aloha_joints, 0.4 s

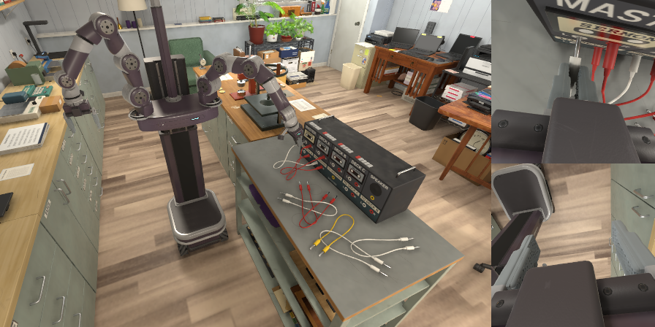R joints 70 -1 8 130 0 43 -70, 150 -435 299, 0 0 -100, 0 -100 0, 94. L joints 38 41 34 67 -45 30 92, 418 571 117, -2 43 -90, 100 4 0, 12. Torso joints 820. Base. Camera 1385 -152 889, -73 30 -62, 39 92 0
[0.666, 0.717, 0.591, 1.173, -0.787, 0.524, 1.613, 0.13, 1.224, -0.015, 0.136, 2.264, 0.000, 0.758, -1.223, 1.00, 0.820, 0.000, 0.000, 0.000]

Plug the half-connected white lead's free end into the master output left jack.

[0.708, 0.783, 0.534, 1.123, -0.739, 0.537, 1.521, 0.00, 1.222, -0.020, 0.135, 2.268, 0.000, 0.758, -1.222, 1.00, 0.820, 0.000, 0.000, -0.001]
